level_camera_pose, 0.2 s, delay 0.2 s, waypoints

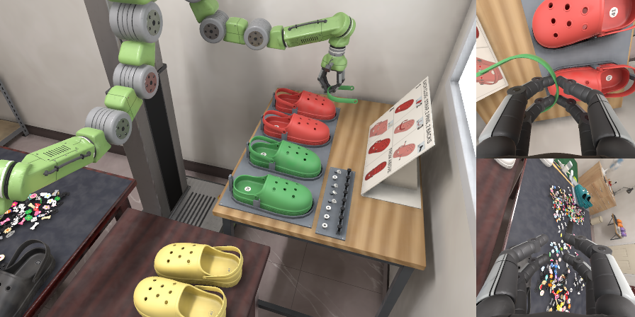R -654 641 402, -68 57 -45, -70 -69 18, 21, tips 18 -19 147, 18 19 147, -18 19 147, -18 -19 147. L 347 724 1246, -3 100 0, -85 -3 53, 0, tips 18 7 146, 18 -8 145, -18 -7 146, -18 7 146. Base. Camera 898, -2 66 75, 100 3 0
R336660351432557455430431518021t500500500i500500500m500500500r500500500 L587681562497600500415497553000t500500500i500500500m500500500r500500500 B500500500

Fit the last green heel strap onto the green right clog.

R336660351432557455430431518022 L566678537492600501417493555000t500481489i501529481m501530482r501469481
